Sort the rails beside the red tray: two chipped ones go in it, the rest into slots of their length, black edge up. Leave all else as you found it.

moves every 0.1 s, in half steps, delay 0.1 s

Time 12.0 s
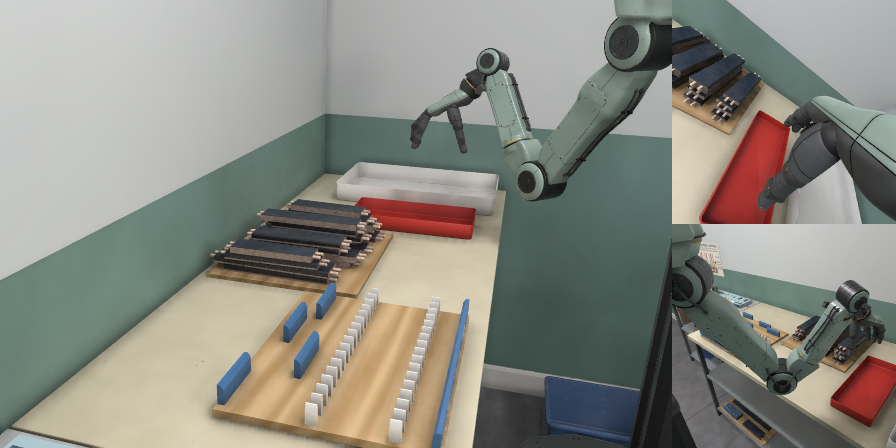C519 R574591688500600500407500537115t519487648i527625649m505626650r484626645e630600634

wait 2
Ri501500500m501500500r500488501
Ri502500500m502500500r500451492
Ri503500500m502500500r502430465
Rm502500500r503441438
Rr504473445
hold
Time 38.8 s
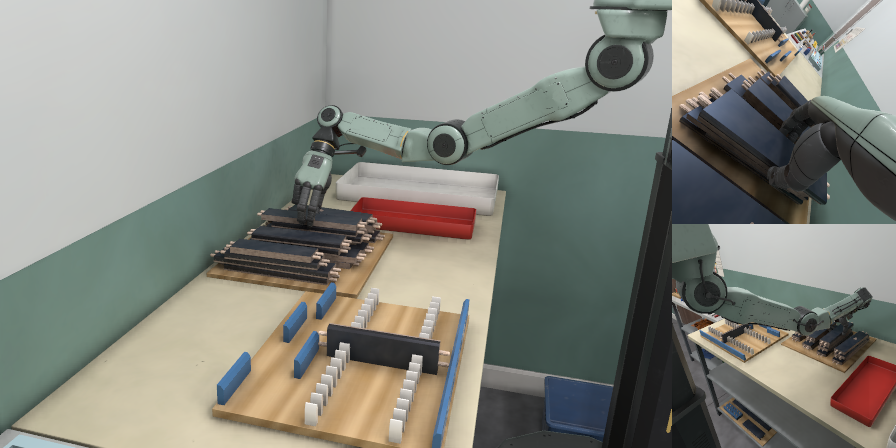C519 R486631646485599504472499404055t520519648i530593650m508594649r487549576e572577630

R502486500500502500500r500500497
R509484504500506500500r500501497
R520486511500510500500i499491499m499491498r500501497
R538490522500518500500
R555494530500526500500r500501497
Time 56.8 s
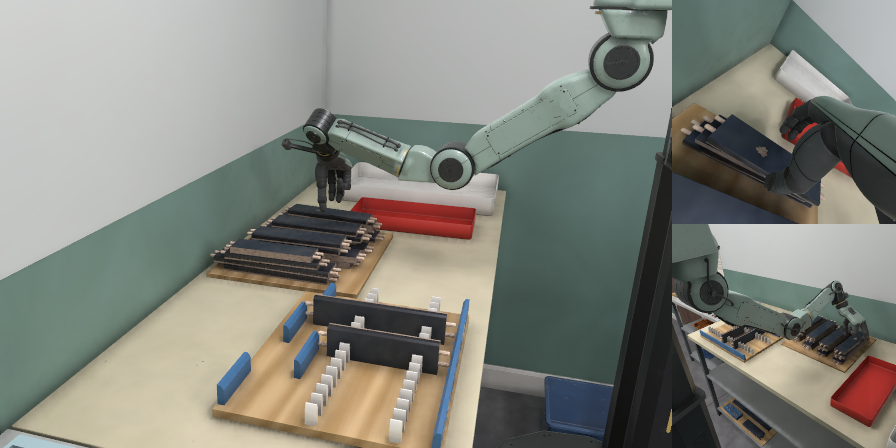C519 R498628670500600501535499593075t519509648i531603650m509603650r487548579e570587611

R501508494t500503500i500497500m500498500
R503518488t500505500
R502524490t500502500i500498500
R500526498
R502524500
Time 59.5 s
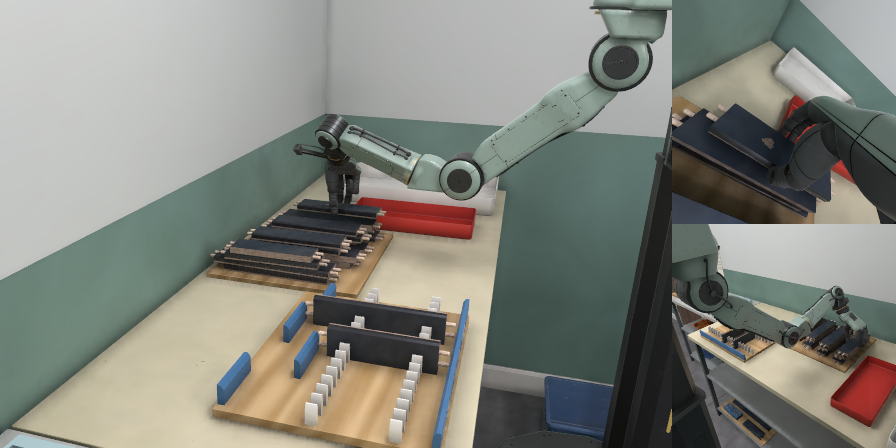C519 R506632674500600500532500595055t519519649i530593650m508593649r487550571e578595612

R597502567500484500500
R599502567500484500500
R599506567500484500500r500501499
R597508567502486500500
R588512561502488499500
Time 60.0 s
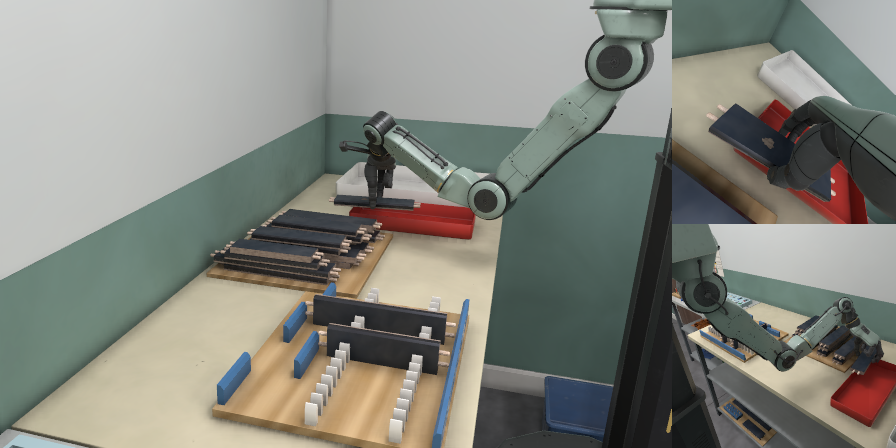C519 R533633692500600500516500599055t519519649i530593650m508593649r487551568e598608617

R574516551500488498500
R553524536500492500500
R536530523500494500500
R518536513
R505540503
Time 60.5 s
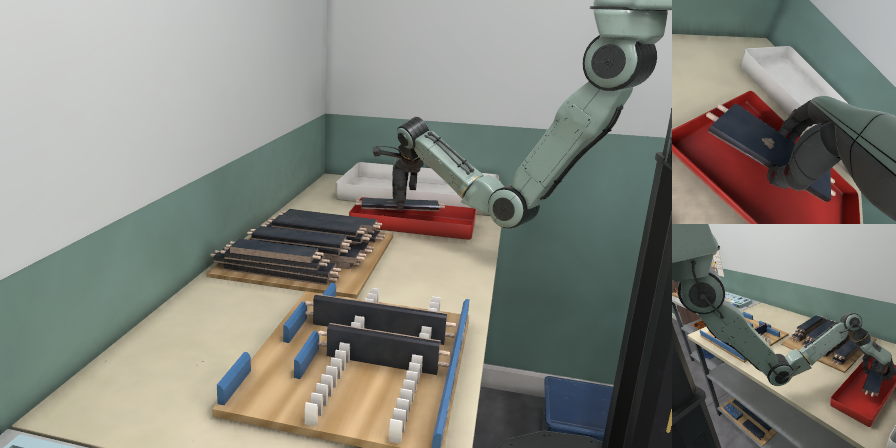C519 R551639705500600500506500600055t519519649i530593650m508593649r487551567e611613619

R500538500
R500534500
R500524498
R500512498
hold
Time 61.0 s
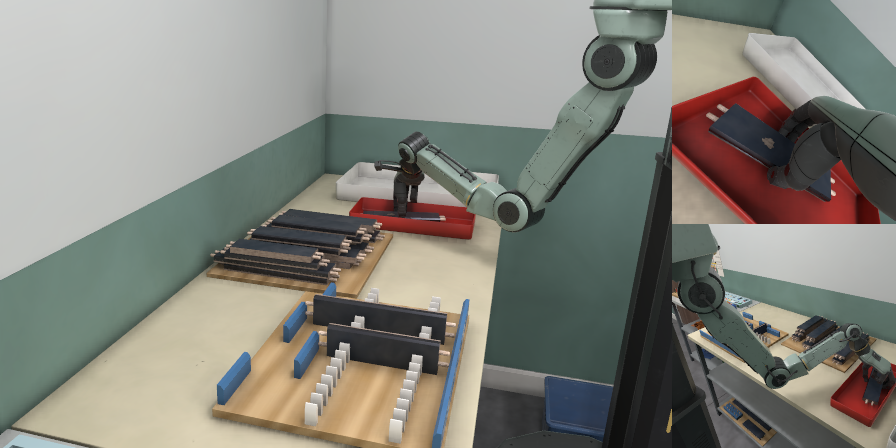C519 R552648705500600500506500600055t519519649i530593650m508593649r487551567e613615617

R500500500
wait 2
R500500500t500509499i500495499m500496499
Rt499500500i500499500m500499500
Rt500499500i500501500m500501500
hold
Rt501500500i500501500m500501500
Ri500502500m500502500
Rt500495500i500506500m500506500r500500501
Rt500491500i500508500m500510500r500498506
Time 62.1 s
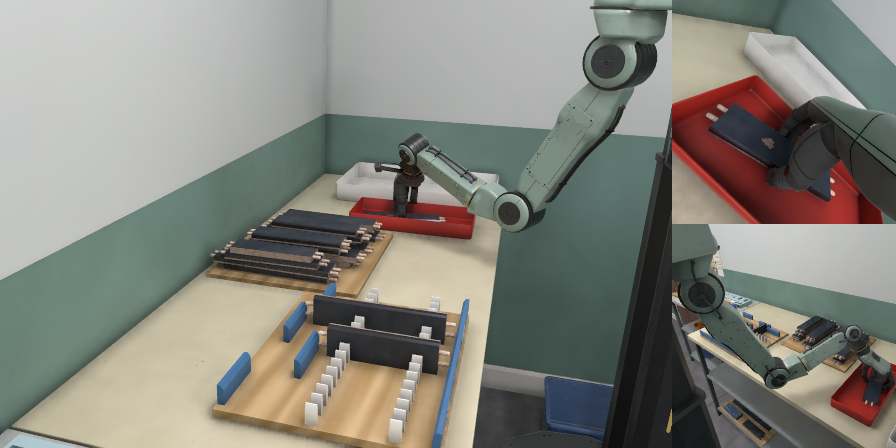C519 R552649705500600500506500600060t520517649i530596650m508596650r487551567e614615617

Rm500511500r500497508
Rt500496500m500509500r500497508
Rm500506500r500499506
Rr500500504
hold
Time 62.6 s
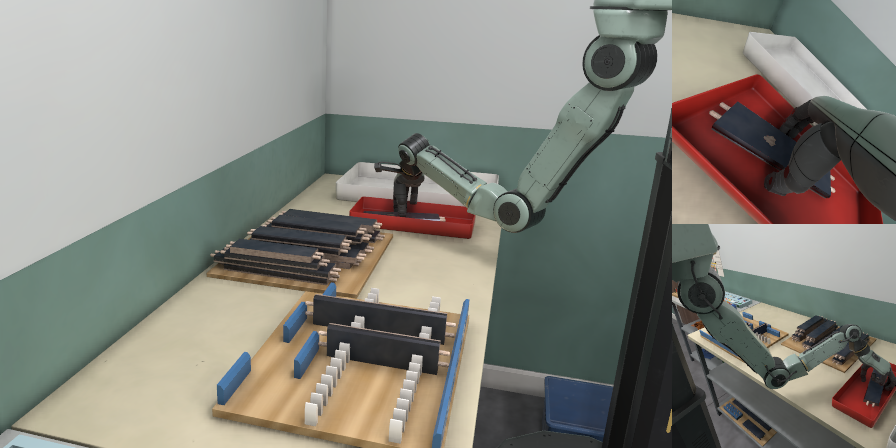C519 R552649705500600500506500600078t519509649i531603650m508608650r487548577e614615617

Rm499500500r500500502
R500494500m500499500r500500501
R500482500m500497500
R500472500m500495500
R500466500
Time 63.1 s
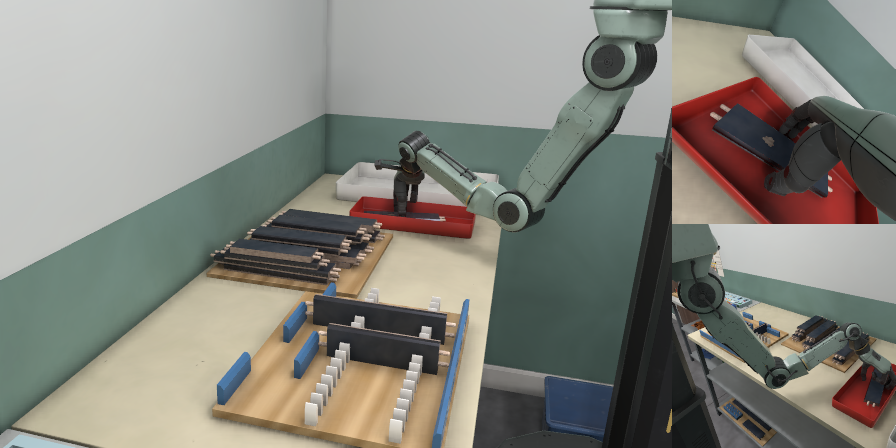C519 R552646705500600500506500600077t519509649i531603650m508607650r487548580e613615617

R495464495
R487464485
R473468469500502500500
R457472450500504500500
R440476432500506498500
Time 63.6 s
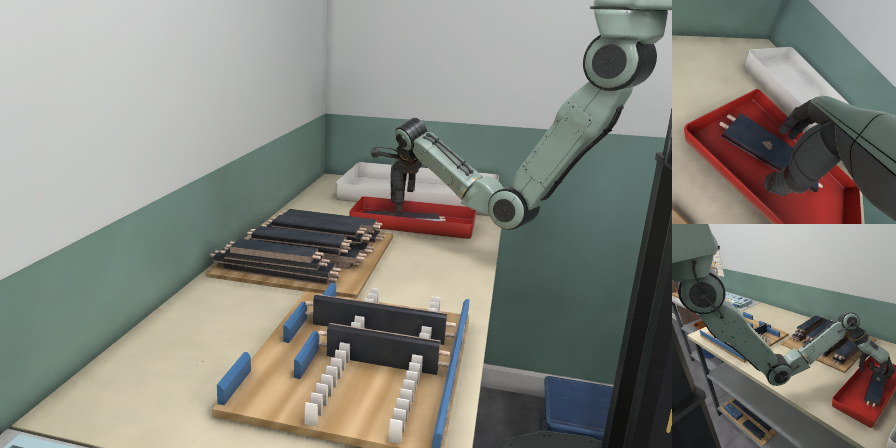C519 R549638702499600500507500600075t519509649i530603650m508604650r487548580e610613617

R426480416500506498500
R417482408500506500500
R414482405498506500500
R416484405498506500500
R416486405500506500500
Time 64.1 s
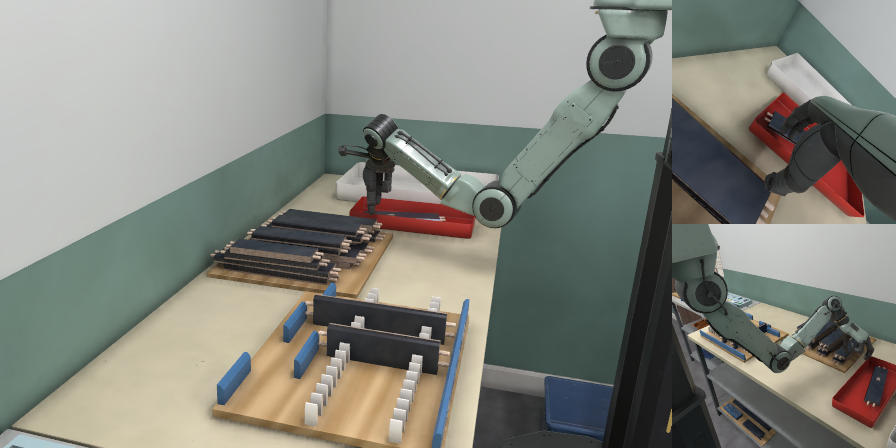C519 R526631676500600501514499599075t519509649i530603650m508604650r487548580e598610611

R416490405500506500500
R415492403498506500500
R414492405498506501500
R416494405498506501500
R416496405500506500500
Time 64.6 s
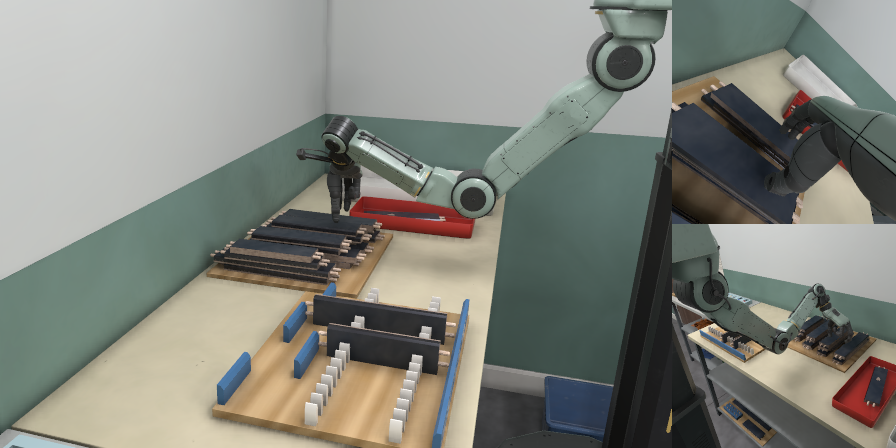C519 R502629650500600501520499598075t519509649i530603650m508604650r487548580e581601601

R418496406500506500500
R424496414498506501500
R436498427498504501500
R452498445500502502500
R469498466500502502500
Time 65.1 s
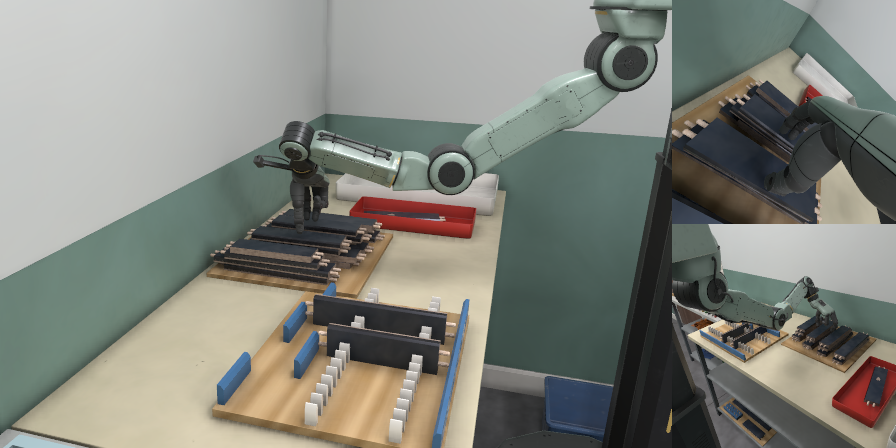C519 R483628628501600501525499597075t519509649i530603650m508604650r487548580e564584591

R484498482
R493500494
R498500500
hold
hold
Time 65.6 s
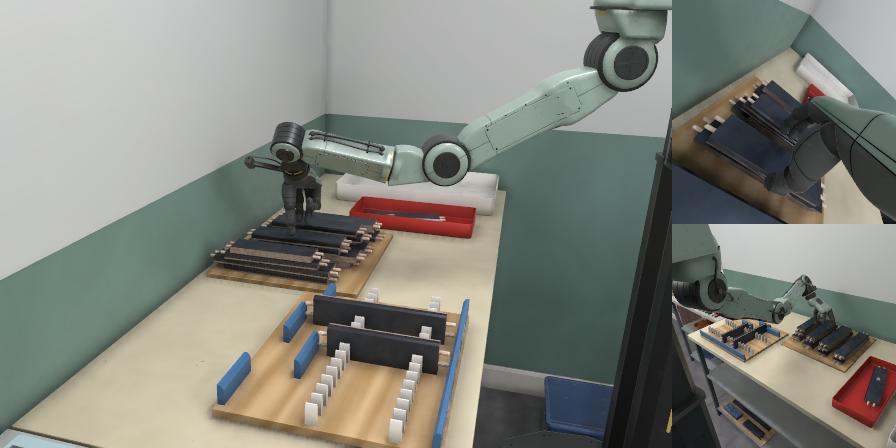C519 R478628623500600501526499597075t519509649i530603650m508604650r487548580e560578588

R503508495t500501500i500498500m500498500
R505518489i500499500m500499500
R504524491t500507500i500497500m500497500r500500499
R500526498t500501500i500499500m500499500r500501500
R500522500t500501500i500499500m500499500r500500501
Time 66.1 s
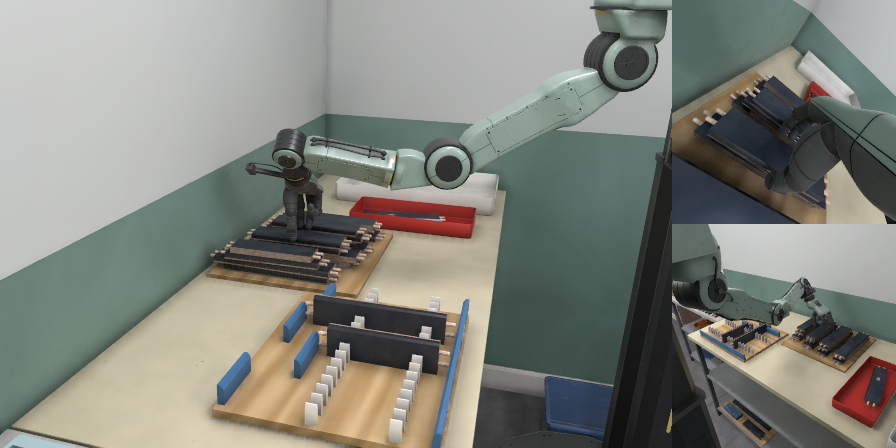C519 R479632621500600501526499597070t519512649i530601650m508602650r487548579e561580587

R500514500m500499500r500500501
R500508500
hold
hold
R500500500t500501500i500498500m500498500
Rt500505500i500495500m500495500
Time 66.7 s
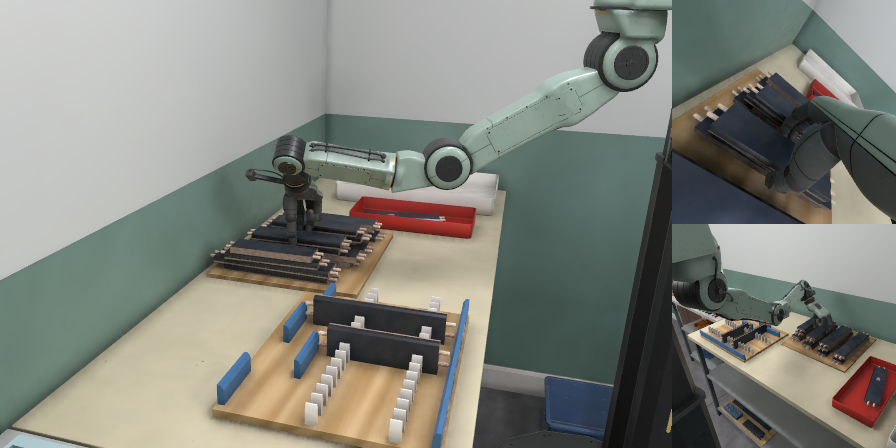C519 R479635621500600501526499597070t519512649i530601650m508600650r487548580e561580587

hold
Rt500504500i500495500m500495500
Rt500504500i500495500m500495500
Rt500504500i500495500m500495500
Rt500499500i500499500m501500500
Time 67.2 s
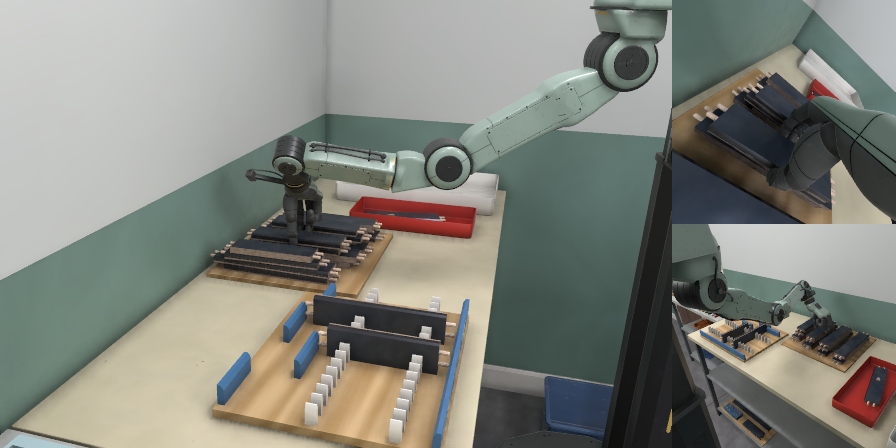C519 R479635621500600501526499597058t519517649i530594650m508594650r487548580e561580587

Rt500506499i500498499m500498499r500500499
Rt501514498i500495499m500495498r500500496
R500498500t501519497i499492499m500492498
R500492500r500500496
R500484500t501518498i499490499m500490498r500500497
R505478503r500500497
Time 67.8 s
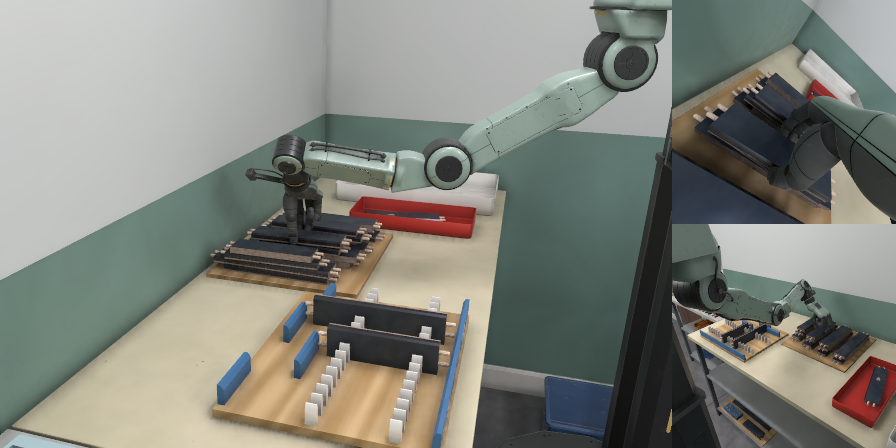C519 R479634621500600501526499597055t519519648i530593650m508593649r487548575e561580587

R512478509498496500500r500500497
R526480521498488500500r500501497
R538482530500482500500
R549488537500478500500r500501497
R554494540500476500500
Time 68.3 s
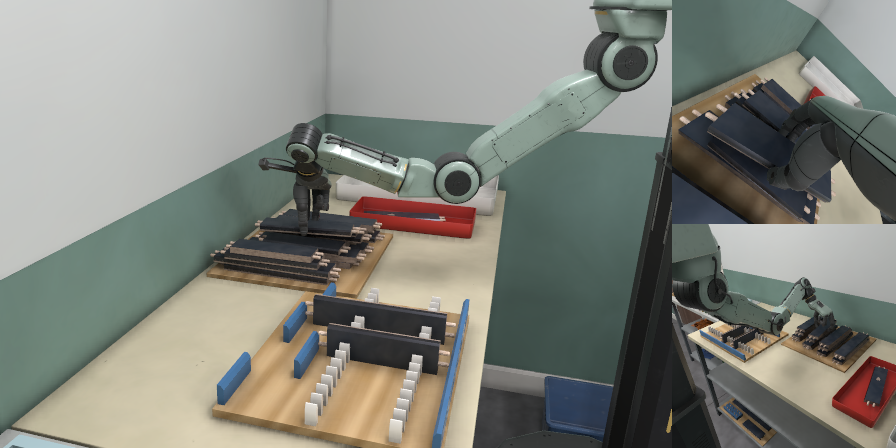C519 R485629626500600500516500599055t519518649i530592650m508592649r487549571e567588589

R558496543500474500500r500501497
R562496548502472500500
R570498552502470500500
R575500555500466498500r500501499
R583500564500462498500
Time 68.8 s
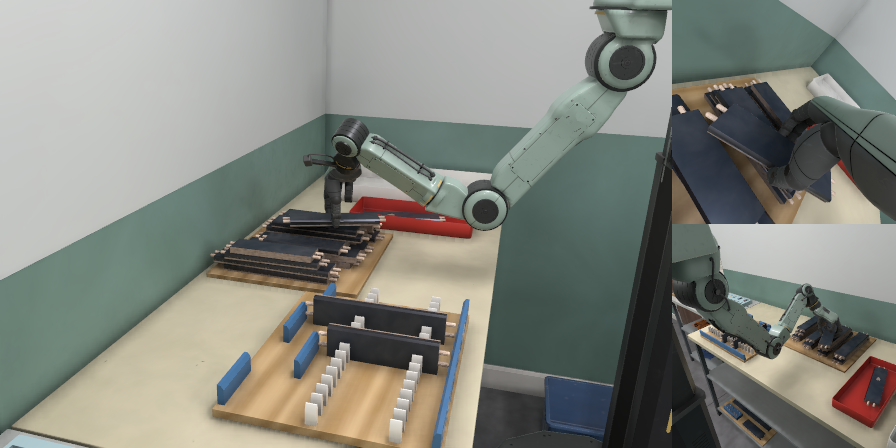C519 R503628639499600500488500599055t519518649i530592650m508592649r487551568e586606595

R590500569500458500500
R596500571500456500500
R596502571500456500500
R594504570500458500500
R590504569500458498500
